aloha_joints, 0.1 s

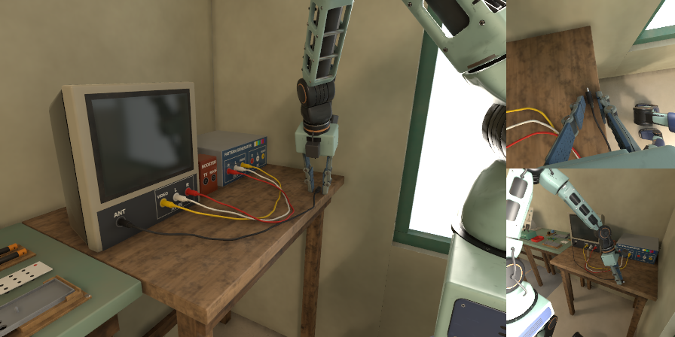R joints -16 35 -47 122 19 21 40, 423 -260 24, 7 -36 -93, -98 -18 -1, 28. Torso joints 239. Camera 106 510 318, 55 -78 -29, -82 -57 0
[-0.276, 0.612, -0.812, 2.121, 0.330, 0.366, 0.701, 0.20, 0.239]

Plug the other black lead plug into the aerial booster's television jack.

[-0.271, 0.615, -0.807, 2.120, 0.333, 0.363, 0.698, 0.20, 0.239]
